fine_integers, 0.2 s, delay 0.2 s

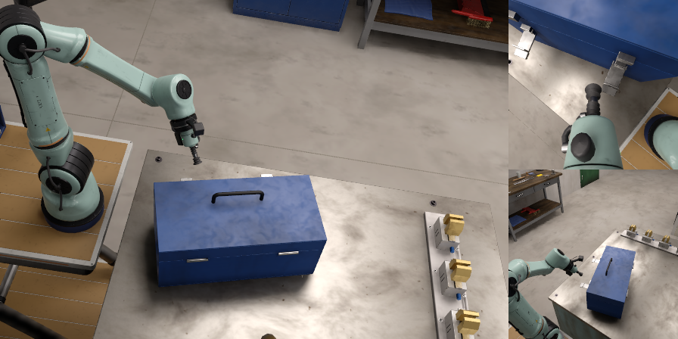R 605 -36 146, 43 -46 -78, -66 -75 8, 40. Camera 697 -1018 1326, 4 64 -77, 99 10 13
60473,-3587,14620,25427,-9227,8474,4000

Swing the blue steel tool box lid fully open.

64790,-3159,16289,20765,-8734,10153,4000
